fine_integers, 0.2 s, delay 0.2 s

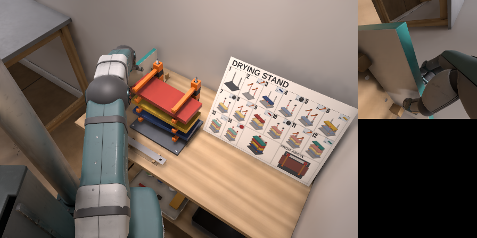R 17 802 85, 49 41 -77, -75 65 -14, 27, tips 15 25 124, 24 68 125, 6 66 125. Base. Camera 188 -88 874, 1 61 -79, 100 0 1
1700,80179,8513,-10776,22071,2138,2713,1483,2505,12414,2423,6789,12527,648,6648,12525,0,0,0

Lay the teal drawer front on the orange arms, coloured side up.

1695,80177,8511,-10756,22065,2123,147,1535,3413,12303,2304,5878,12471,604,5751,12417,-3,0,1
